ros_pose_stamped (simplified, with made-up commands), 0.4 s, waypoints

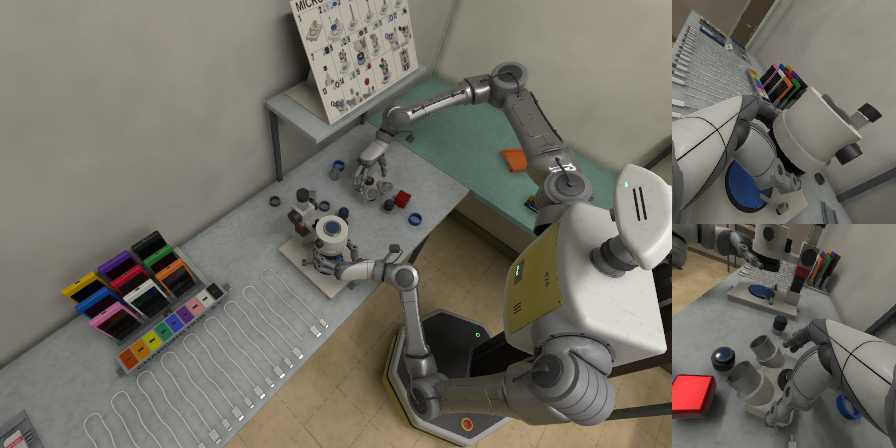R 592 -333 71, -20 17 -96, 59 81 2, 104, tips 9 -10 133, 25 112 135, 7 113 136, -11 43 71. L 630 12 128, 80 -56 -21, -57 -82 2, 77, tips 11 -3 134, 25 -96 135, 6 -97 135, -11 -47 60. Base. Camera 501 491 995, 13 -54 -83, -94 -34 7
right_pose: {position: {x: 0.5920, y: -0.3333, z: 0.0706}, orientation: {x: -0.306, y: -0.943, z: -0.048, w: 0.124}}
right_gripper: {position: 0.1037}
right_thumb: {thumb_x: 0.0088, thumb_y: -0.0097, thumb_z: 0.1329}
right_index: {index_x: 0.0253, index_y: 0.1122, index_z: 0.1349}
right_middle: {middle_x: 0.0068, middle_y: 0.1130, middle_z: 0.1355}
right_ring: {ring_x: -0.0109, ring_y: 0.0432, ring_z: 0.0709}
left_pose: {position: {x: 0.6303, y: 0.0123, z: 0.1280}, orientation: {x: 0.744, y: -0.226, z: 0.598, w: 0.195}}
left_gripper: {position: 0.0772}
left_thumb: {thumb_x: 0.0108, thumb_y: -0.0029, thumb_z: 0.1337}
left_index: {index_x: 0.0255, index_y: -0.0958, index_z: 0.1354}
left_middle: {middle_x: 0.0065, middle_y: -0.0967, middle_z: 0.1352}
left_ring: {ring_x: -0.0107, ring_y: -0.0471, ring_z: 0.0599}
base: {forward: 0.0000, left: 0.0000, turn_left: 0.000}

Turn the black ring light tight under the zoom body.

right_pose: {position: {x: 0.5918, y: -0.3325, z: 0.0709}, orientation: {x: -0.311, y: -0.941, z: -0.048, w: 0.123}}
right_gripper: {position: 0.1032}
right_thumb: {thumb_x: 0.0084, thumb_y: -0.0093, thumb_z: 0.1333}
right_index: {index_x: 0.0256, index_y: 0.1117, index_z: 0.1352}
right_middle: {middle_x: 0.0068, middle_y: 0.1126, middle_z: 0.1355}
right_ring: {ring_x: -0.0109, ring_y: 0.0431, ring_z: 0.0709}
left_pose: {position: {x: 0.6322, y: 0.0129, z: 0.1280}, orientation: {x: 0.724, y: -0.291, z: 0.579, w: 0.237}}
left_gripper: {position: 0.0810}
left_thumb: {thumb_x: 0.0106, thumb_y: -0.0006, thumb_z: 0.1342}
left_index: {index_x: 0.0255, index_y: -0.0994, index_z: 0.1354}
left_middle: {middle_x: 0.0065, middle_y: -0.0997, middle_z: 0.1352}
left_ring: {ring_x: -0.0111, ring_y: -0.0464, ring_z: 0.0601}
base: {forward: -0.0001, left: -0.0004, turn_left: 0.000}
